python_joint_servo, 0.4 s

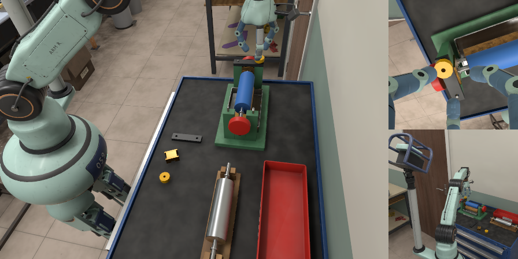R joints -16 45 45 -1 85 165, 626 173 1136, 0 0 -100, -86 -52 0, 45, tips 0 -31 146, 27 16 147, -26 15 146. Torso joints 319. Base. Camera 542 -523 1572, -13 67 -74, 99 6 -12
arm.servo_j([-0.275, 0.794, 0.794, -0.022, 1.487, 2.876])
arm.gripper.move(0.045)
arm.move_thumb(0.000, -0.031, 0.146)
arm.move_index(0.027, 0.016, 0.147)
arm.move_middle(-0.026, 0.015, 0.146)
torso.move(0.319)
base.move(0.000, 0.000, 0.000)

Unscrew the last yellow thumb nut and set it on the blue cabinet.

arm.servo_j([-0.284, 0.859, 0.695, -0.017, 1.514, 2.919])
arm.gripper.move(0.046)
arm.move_middle(-0.026, 0.016, 0.146)
